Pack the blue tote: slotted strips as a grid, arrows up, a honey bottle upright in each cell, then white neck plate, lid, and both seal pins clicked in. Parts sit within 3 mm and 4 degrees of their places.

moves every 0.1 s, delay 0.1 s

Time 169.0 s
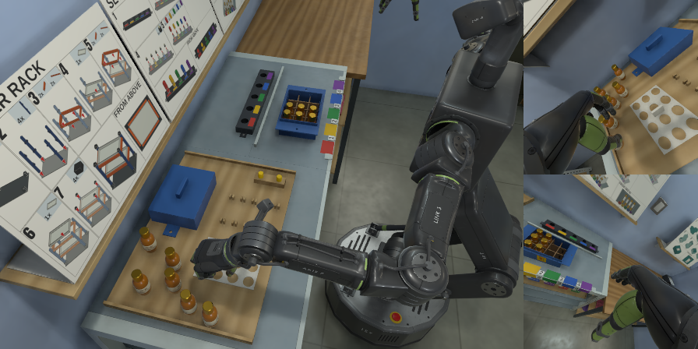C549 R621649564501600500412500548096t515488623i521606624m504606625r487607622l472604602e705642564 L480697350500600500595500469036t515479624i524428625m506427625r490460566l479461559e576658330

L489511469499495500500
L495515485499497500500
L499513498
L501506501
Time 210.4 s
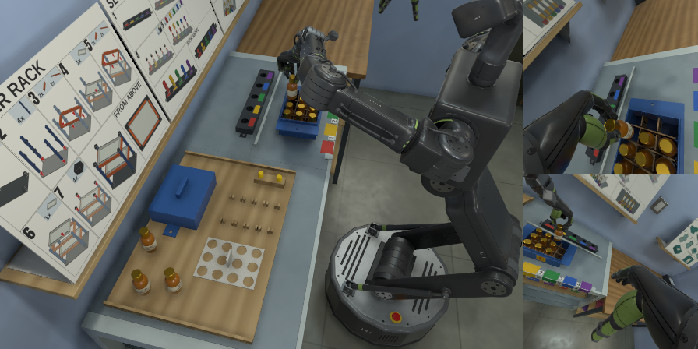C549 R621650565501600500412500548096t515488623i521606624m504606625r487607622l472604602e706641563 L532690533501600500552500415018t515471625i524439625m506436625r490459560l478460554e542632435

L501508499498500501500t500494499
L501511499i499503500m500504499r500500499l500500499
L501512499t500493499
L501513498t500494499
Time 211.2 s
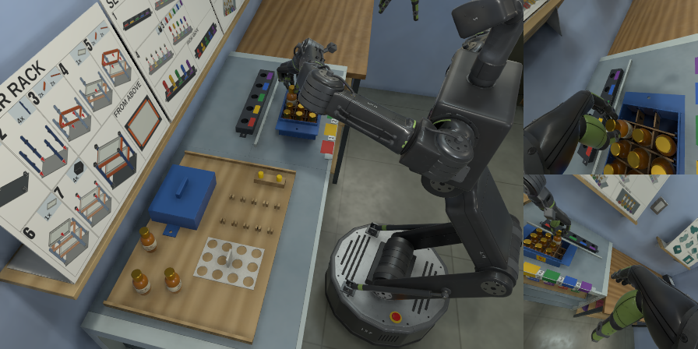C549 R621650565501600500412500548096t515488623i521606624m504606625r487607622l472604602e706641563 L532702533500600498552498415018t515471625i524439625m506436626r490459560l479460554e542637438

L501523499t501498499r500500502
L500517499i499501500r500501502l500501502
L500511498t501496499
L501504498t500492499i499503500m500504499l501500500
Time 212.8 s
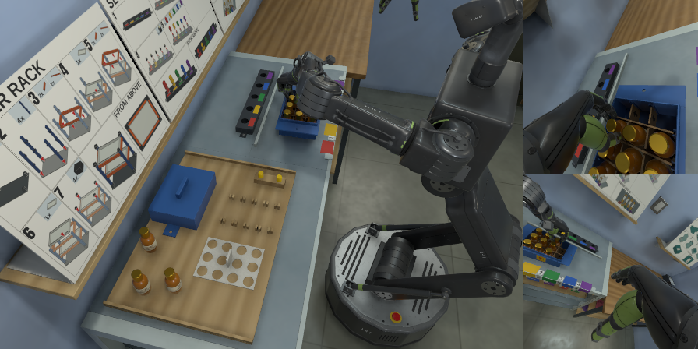C549 R621650565501600500412500548096t515488623i521606624m504606625r487607622l472604602e706641564 L532712533500600498552499415028t515476625i524432625m506433625r490459561l479460555e541642439

Li500499500m501493501r500500503l500500502
L500493499t500502500i500497500m501491501
L500481499m501491501r500500502l500500502
L496470493501497500500i500498500m500497500r500500502
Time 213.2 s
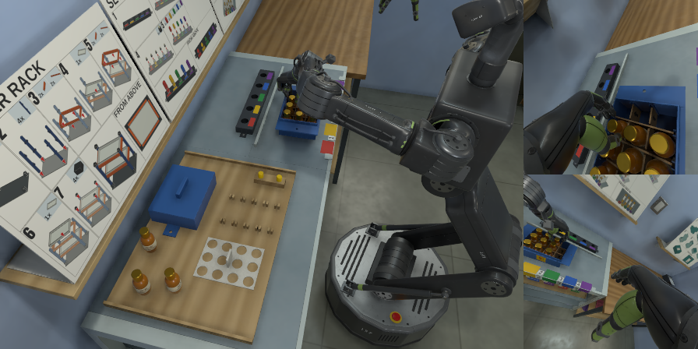C549 R621650565501600500412500548096t515488623i521606624m504606625r487607622l472604602e706641564 L532710533500600498552499415036t515478624i524428625m507425625r490459564l478460558e541642439

L490463484501492501500m500503500l500500501e499474486
L482465473501490502500m499505500l501501501
L475477463501491502500
L470490456500491502500m500502500
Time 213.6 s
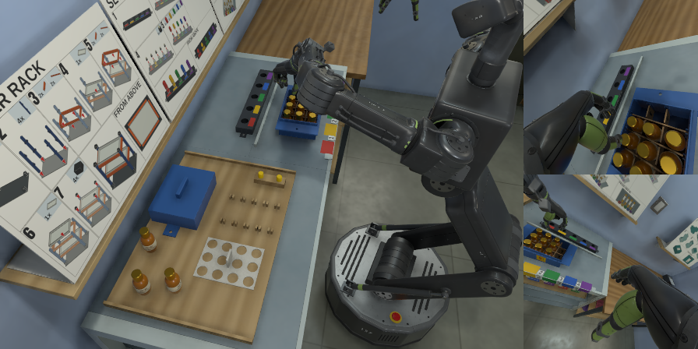C549 R621650565500600500412500548096t515488623i521606624m504606625r487607622l472604602e706641564 L525696523498600500562502422038t515480625i524427625m506427625r490459566l479461559e539631428

L468497455500491501500e491493463
L468499455501492501500e493494464
L468499455501492502500
L469499455500492502500
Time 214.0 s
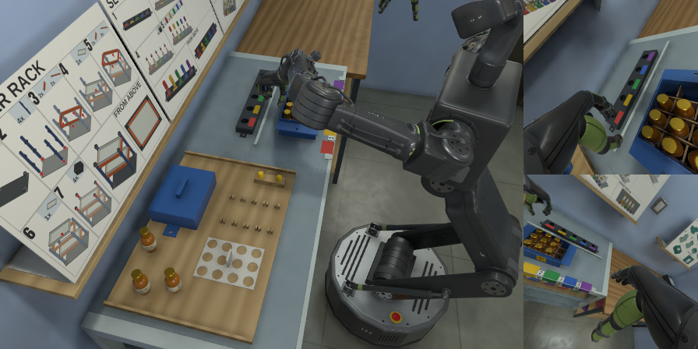C549 R621650565501600500412500548096t515488623i521606624m504606625r487607622l472604602e706641563 L513695507496600501570504429037t515480625i524427625m507427625r490459566l479461559e536629416

L469499455500492501500
L469499455501491501500e498501465
L468500456501491502500e500501468
L468500456501492502500e502502468
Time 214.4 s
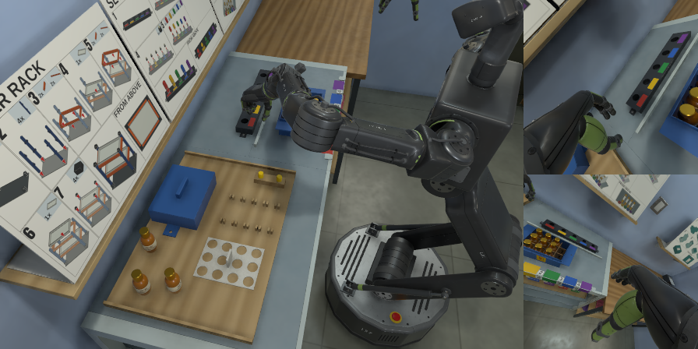C549 R621650565501600500412500548096t515488623i521606624m504606625r487607622l472604602e706641564 L498695485493600502580507440037t515480625i524427625m507427625r490459566l479461559e535630396

L469500455500492502500e503503469
L469499455500492502500e503505471
L468499455501491502500e504506471
L468500455501491501500e505506473
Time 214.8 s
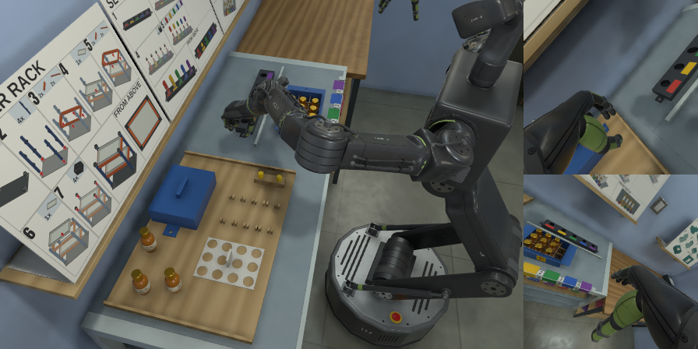C549 R621650565501600500412500548096t515488623i521606624m504606625r487607622l472604602e706642564 L484696466491600502586509451037t515480625i524427625m507427625r490459566l479461559e536632383

L468499455501492501500e506506474
L469499455501492502500e506507476
L469499455501491502500e505506481
L468499455501491502500e505508482
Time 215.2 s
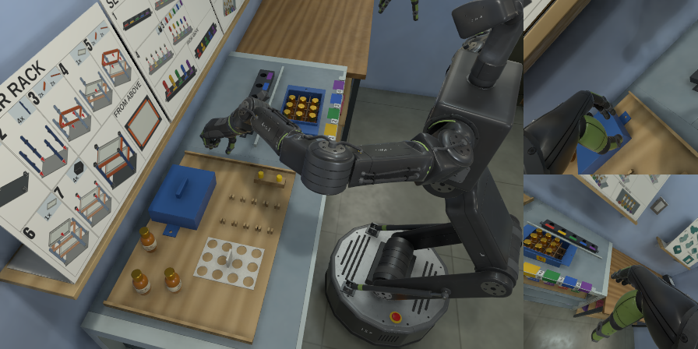C549 R621650565501600500412500548096t515488623i521606624m504606625r487607622l472604602e706642564 L472696449489599502591511460037t515480625i524427625m507427625r490459566l479461559e538634375

L469499456500492502500e504514483
L469500456500492502500
L468500455501491502500
L468499455501491502500
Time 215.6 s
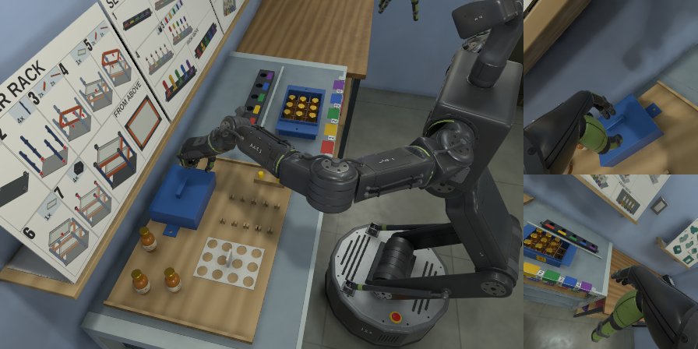C549 R621650565501600500412500548096t515488623i521606624m504606625r487607622l472604602e706642564 L459696430486599501595514472037t515480625i524427625m507427625r490459566l479461559e540639367

L469499456501492502500
L469500456501492502500e499503500
L469500456501491502500
L469499456500492502500
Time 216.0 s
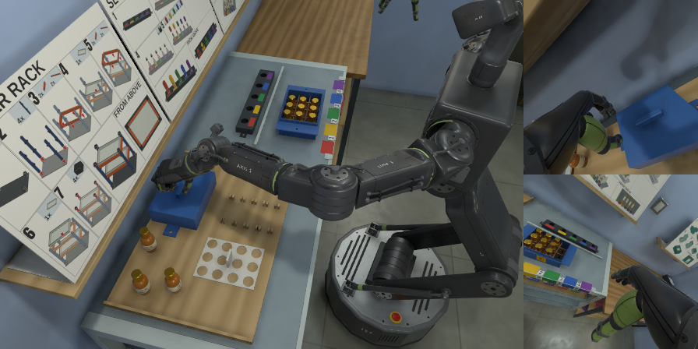C549 R621649565501600500412500548096t515488623i521606624m504606625r487607622l472604602e706642564 L445696411484599501598516485037t515480625i524427625m507427625r490459566l479461559e541642365

L469501456500493502500
L471504459501492502500
L475509464501491502500
L482512475500492502500
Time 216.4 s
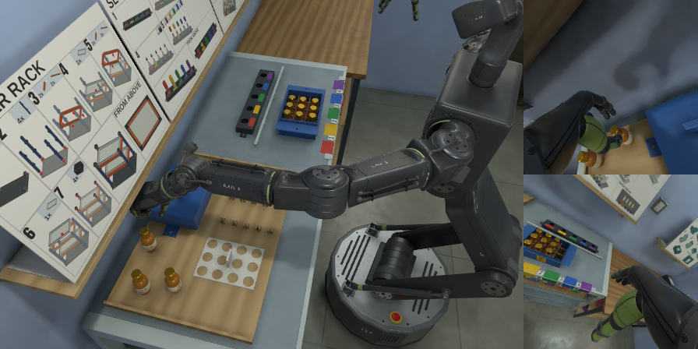C549 R621650565501600500412500548096t515488623i521606624m504606625r487607622l472604602e706642564 L432698392482598501598518496037t515480625i524427625m507427625r490459566l479461559e538646369

L492515488
L499512497500498501500
L501506500
hold
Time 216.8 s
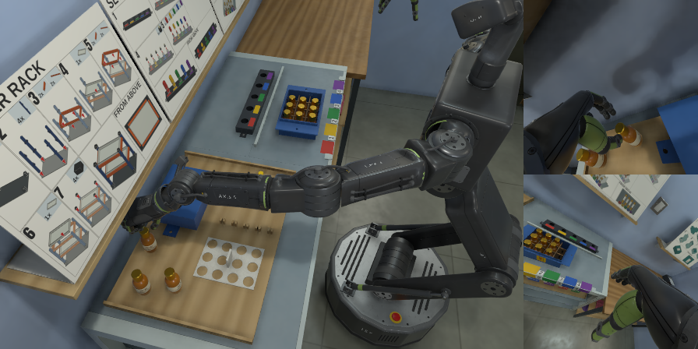C549 R621650565501600500412500548096t515488623i521606624m504606625r487607622l472604602e706642564 L428704388481598500598519502037t515480625i524427625m507427625r490459566l479461559e536652374

hold
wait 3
L502498501
hold
hold
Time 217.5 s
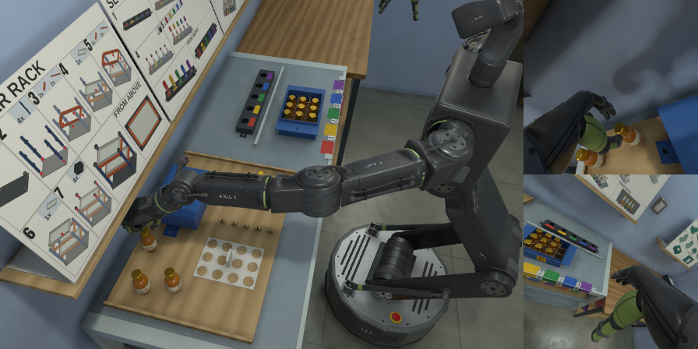C549 R621650565501600500412500548096t515488623i521606624m504606625r487607622l472604602e706642564 L429704388481598500598519502037t515480625i524427625m507427625r490459566l479461559e536651374

hold
L502507500
L502515501
L502519501
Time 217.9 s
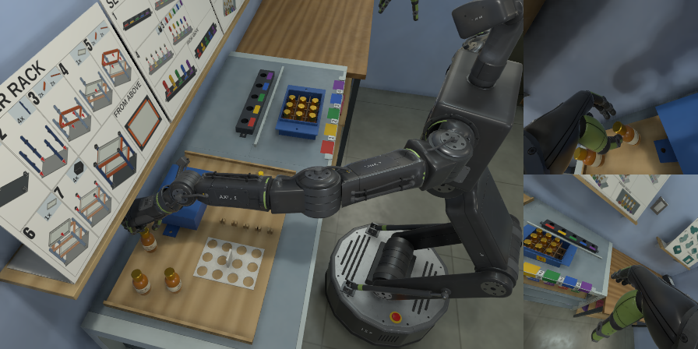C549 R621650565501600500412500548096t515488623i521606624m504606625r487607622l472604602e706642564 L429706388481598499598519502037t515480625i524427625m507427625r490459566l479461559e536652374

L501516500
L501509499
hold
hold
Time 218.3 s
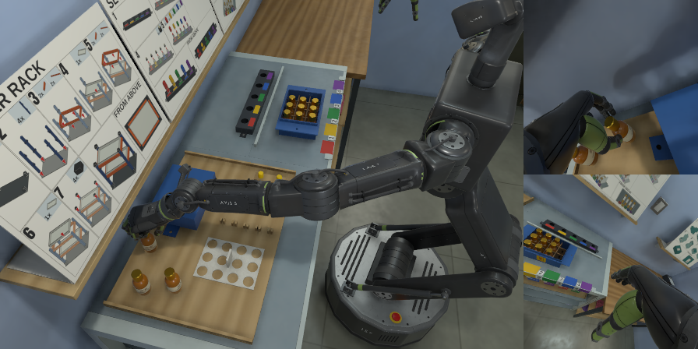C549 R620650565501600500412500548096t515488623i521606624m504606625r487607622l472604602e706642564 L429712388481598500598519502037t515480625i524427625m507427625r490459566l479461559e536655375

Lt500494500i500506500m500506500
L501499500i500510500m500510500
Lt500494500i500505500m500505500
Lt500495500i500505500m500505500
Lt500499500i500501500m500501500
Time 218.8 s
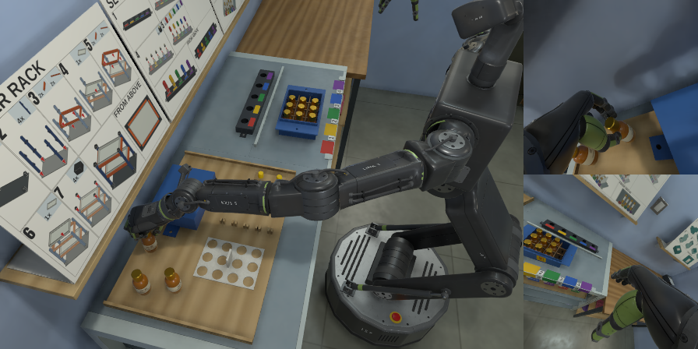C549 R621650565501600500412500548096t515488623i521606624m504606625r487607622l472604602e706642564 L429712388481598500598519502024t515474625i524435625m507434625r490459566l479461559e536655375

Lt500492498i499505499m500505499r500500499l500500499
Lt501483495i499508498m499508497r500500497l500500498
Lt501490497i499505499m499505498l501500497
Lt501490497i499505499m500505498r500500497
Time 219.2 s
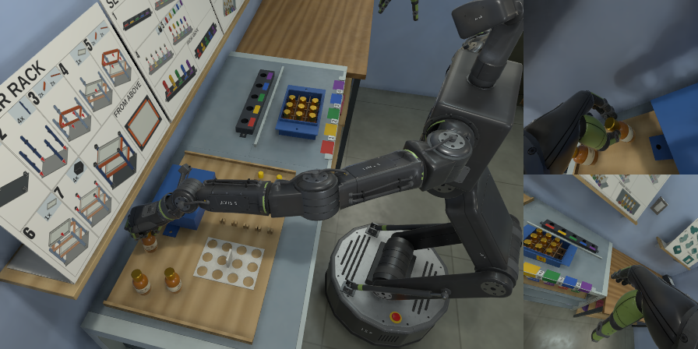C549 R621650565501600500412500548096t515488623i521606624m504606625r487607622l472604602e706642564 L429712388481598500598519502018t515470624i523437625m506436625r491459564l479461558e536655375

Li499505498r500500497l501499497
Lt500489497i499507498m500507498
Lr499500497l500500498
Lr499500497l500500498
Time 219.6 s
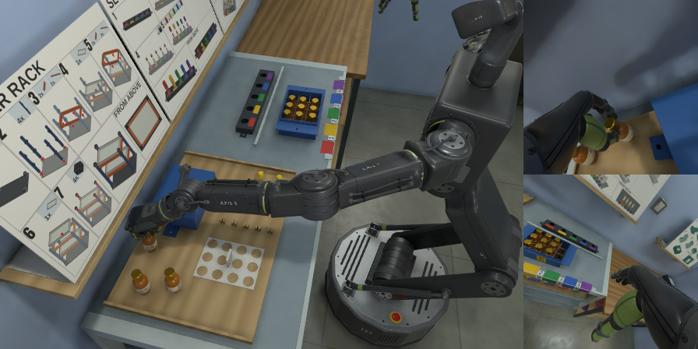C549 R621650565501600500412500548096t515488623i521606624m504606625r487607622l472604602e706642564 L429712388481598500598519502018t515470624i523438625m507436625r491460561l480460555e536655375

L501496500t501489497i500505499l500500498
L501484500500502500500m500506498r500499497l500499498e500491501
L501470500500503500500t501490498i500504499m500505498
L506456499500505500500t500491498l500499499
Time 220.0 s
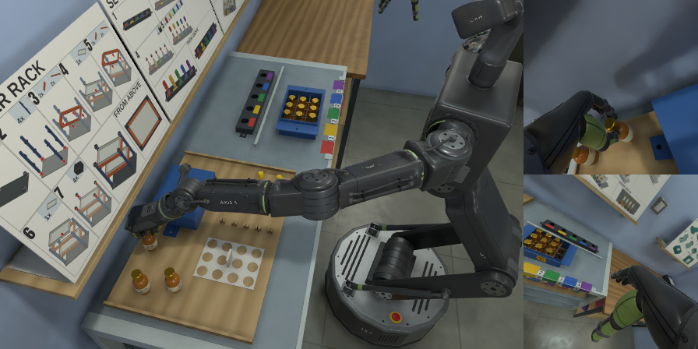C549 R620650565501600500412501548096t515488623i521606624m504606625r487607622l472604602e705642564 L429708388481598500598519500018t515471624i524438625m506437625r490459558l479460552e536652374

L513449497500507500500r500499499l500499499
L525451496500508500500t500492498
L538461499500508499500t500493498i499503499m500504498r500499499
L544472511500509499500t500494498r500499500
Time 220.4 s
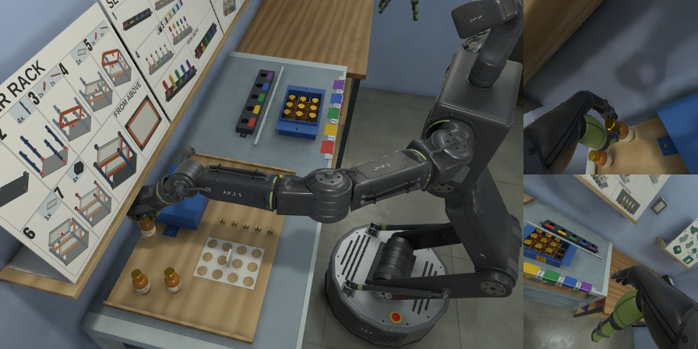C549 R621649565501600500412500548096t515488623i521606624m504606625r487607622l472604602e705642564 L436689387481598501598519491018t515471624i524438625m506437625r490458557l478459551e544644360

L544481525500509500500i499502499m500503499l500500501e523493470
L540489537500508499500t501492498
L537495543500507499500t501489498i500504499m500505499
L535498545501507499500t501486497i499506499m499506498
